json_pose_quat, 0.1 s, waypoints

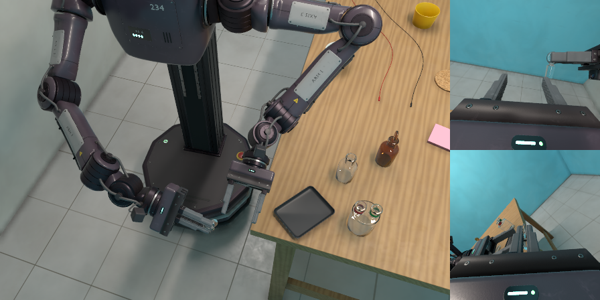R 568 264 147, 12 97 -23, 73 -24 -64, 6. L 508 330 121, 95 -7 -31, -4 -99 10, 66. Camera 922 446 1033, -53 -18 -83, -25 97 -5
{"right": {"position": [0.568, 0.264, 0.147], "rotation": [0.550, -0.732, -0.280, -0.290], "gripper": 0.006}, "left": {"position": [0.508, 0.330, 0.121], "rotation": [0.052, 0.810, 0.011, 0.584], "gripper": 0.066}}

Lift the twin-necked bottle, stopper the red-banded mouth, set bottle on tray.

{"right": {"position": [0.564, 0.267, 0.155], "rotation": [0.547, -0.724, -0.296, -0.299], "gripper": 0.000}, "left": {"position": [0.500, 0.386, 0.109], "rotation": [-0.015, 0.816, 0.107, 0.568], "gripper": 0.092}}
